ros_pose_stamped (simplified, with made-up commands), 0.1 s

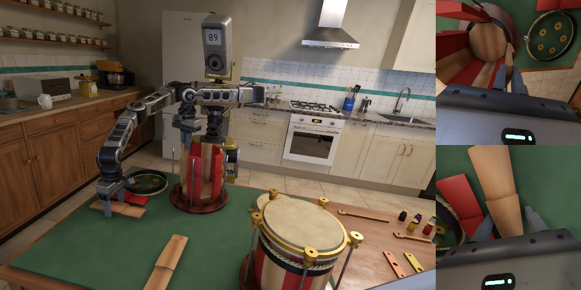R 581 -380 23, 0 0 -100, 97 -26 0, 68. L 424 -138 221, 0 0 -100, -54 -84 0, 12. Base. Camera 1304 -87 572, -93 8 -36, 6 99 8
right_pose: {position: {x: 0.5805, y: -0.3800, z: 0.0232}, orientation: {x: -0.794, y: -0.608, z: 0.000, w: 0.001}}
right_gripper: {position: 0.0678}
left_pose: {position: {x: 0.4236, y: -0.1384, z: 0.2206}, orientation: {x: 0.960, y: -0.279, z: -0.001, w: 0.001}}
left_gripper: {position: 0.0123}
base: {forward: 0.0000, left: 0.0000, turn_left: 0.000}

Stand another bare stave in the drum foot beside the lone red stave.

right_pose: {position: {x: 0.5804, y: -0.3800, z: 0.0232}, orientation: {x: -0.794, y: -0.608, z: 0.000, w: 0.001}}
left_pose: {position: {x: 0.4226, y: -0.1386, z: 0.2086}, orientation: {x: 0.959, y: -0.283, z: -0.001, w: 0.001}}
left_gripper: {position: 0.0003}
